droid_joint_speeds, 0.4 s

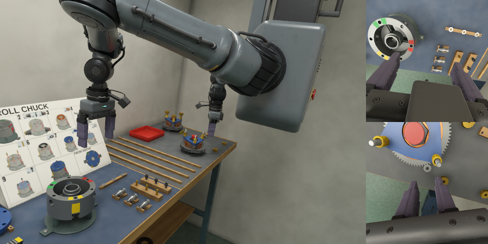R joints 97 78 -119 125 -71 -11 -74, 328 -380 968, 0 0 -100, 48 -88 0, 30. L joints 116 51 -124 113 -72 10 149, 447 293 1073, 0 0 -100, 0 -100 0, 94. Torso joints 590. Base. Camera -107 831 1376, 43 -86 -28, -87 -48 14

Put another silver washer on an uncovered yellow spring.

[-0.43, -0.20, -0.14, -0.32, 0.52, -0.20, -0.26, 0.64, 0.00, 0.00, 0.00, 0.00, 0.00, 0.00, 0.00, 0.00, 0.001, 0.000, 0.000, 0.000]
